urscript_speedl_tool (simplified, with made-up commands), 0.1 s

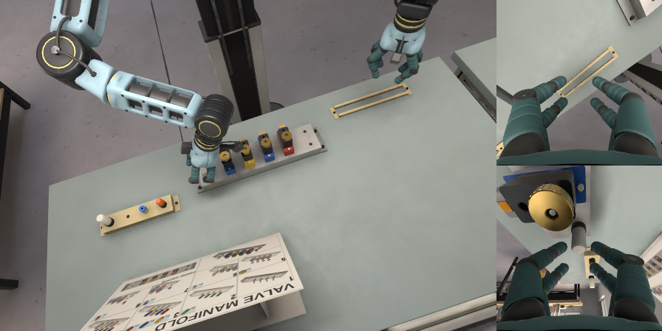R -226 667 319, -43 90 -9, 20 0 -98, 33, tips 19 -24 131, 19 24 131, -19 24 131, -19 -25 131. L 268 590 522, 0 100 -1, -90 0 43, 35, tips 18 26 131, 19 -26 131, -19 -26 131, -19 26 131. Base. Camera 763, -12 89 43, 99 14 0

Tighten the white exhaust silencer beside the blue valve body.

right: speedl(in_tool([-0.014, -0.004, -0.005, 0.04, 0.00, 0.09]), a=5)
right: rq_move(234)
right: set_thumb([0.000, 0.000, 0.000])
right: set_index([0.000, 0.000, 0.000])
right: set_middle([0.000, 0.000, 0.000])
right: set_ring([0.000, 0.000, 0.000])
left: speedl(in_tool([0.000, 0.000, 0.000, 0.00, 0.00, 0.00]), a=5)
left: rq_move(174)
left: set_thumb([0.000, 0.000, 0.000])
left: set_index([0.000, 0.000, 0.000])
left: set_middle([0.000, 0.000, 0.000])
left: set_ring([0.000, 0.000, 0.000])
set_base([0.000, 0.000, 0.00])
